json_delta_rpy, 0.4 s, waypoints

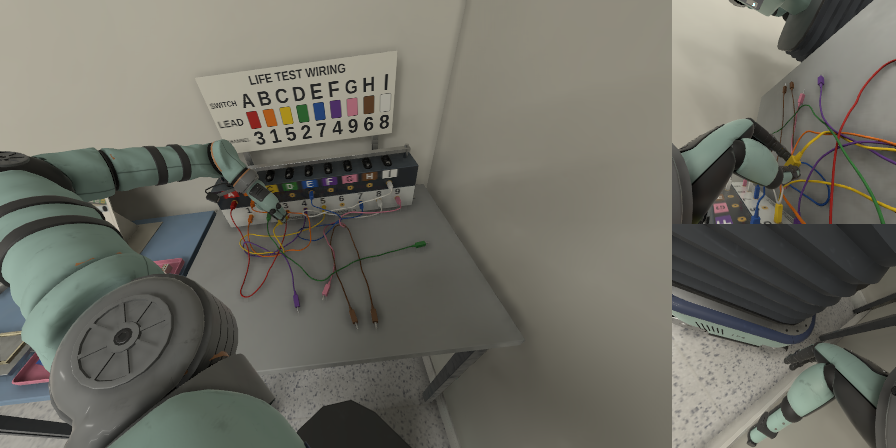R 57 -299 383, -21 -43 -88, 50 72 -47, 81, tips 13 -10 103, 18 89 104, 3 90 105. L 355 491 958, 29 1 -96, -6 100 -1, 2, tips 13 -29 104, 13 -49 105, 6 -38 52. Base. Head 41 37. Camera 137 59 1347, 51 52 -68, 65 -76 -10

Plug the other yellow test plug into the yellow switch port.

{"right": {"position": {"x": 0.3, "y": -0.1, "z": -0.1}, "thumb": {"thumb_x": -0.1, "thumb_y": 0.1, "thumb_z": 0.0}, "index": {"index_x": 0.0, "index_y": -0.1, "index_z": 0.0}, "middle": {"middle_x": 0.0, "middle_y": -0.1, "middle_z": 0.0}}, "left": {"position": {"x": 6.6, "y": 43.9, "z": 12.1}, "rotation": {"roll": 0.2, "pitch": -0.2, "yaw": 27.1}, "grip": 0.01, "thumb": {"thumb_x": 0.9, "thumb_y": -8.4, "thumb_z": -3.1}, "index": {"index_x": 1.3, "index_y": 7.9, "index_z": -2.7}, "middle": {"middle_x": 0.0, "middle_y": 0.2, "middle_z": 0.3}}, "base": {"forward": 0.0, "left": 0.1, "turn_left": 0.0}}
